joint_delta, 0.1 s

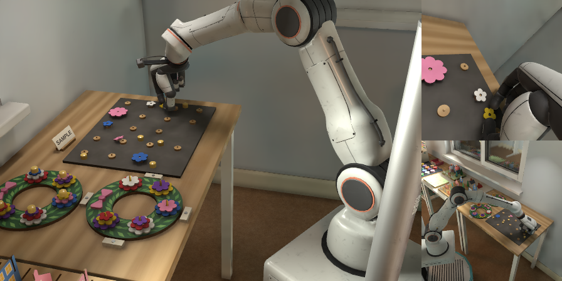R joints 0 29 86 -34 37 28, 787 -25 11, 0 0 -100, 94 -35 0, 9, tips 24 43 154, 25 85 157, 9 62 99, -14 58 88, -30 57 80. Torso joints 271. Base. Camera -297 754 683, 64 -57 -52, -67 -74 -2

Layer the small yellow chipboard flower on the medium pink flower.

R494479511497513499496t500503499i500498499m500500500r500500499l501500500 B500500500
